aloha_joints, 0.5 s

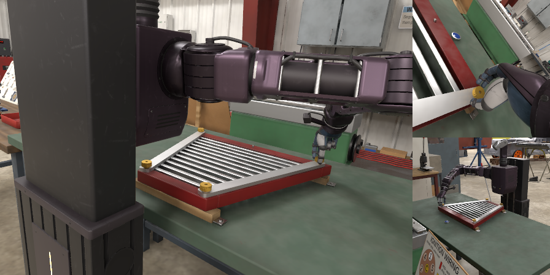R joints 98 75 -112 109 77 -40 16, 486 -286 73, 0 0 -100, 91 40 0, 33, tips 13 16 104, 21 60 105, 5 62 105, -8 35 49, -18 35 44. Torso joints 651. Base. Camera -367 -475 335, 79 56 -27, 59 -80 7
[1.708, 1.306, -1.949, 1.906, 1.350, -0.699, 0.279, 0.40, 0.013, 0.016, 0.104, 0.021, 0.060, 0.105, 0.005, 0.062, 0.105, -0.008, 0.035, 0.049, -0.018, 0.035, 0.044, 0.651, 0.000, 0.000, 0.000]

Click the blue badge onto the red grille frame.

[1.711, 1.307, -1.947, 1.908, 1.352, -0.704, 0.279, 0.46, 0.013, 0.014, 0.104, 0.020, 0.064, 0.106, 0.005, 0.065, 0.105, -0.008, 0.034, 0.055, -0.018, 0.033, 0.048, 0.651, 0.000, 0.000, 0.000]
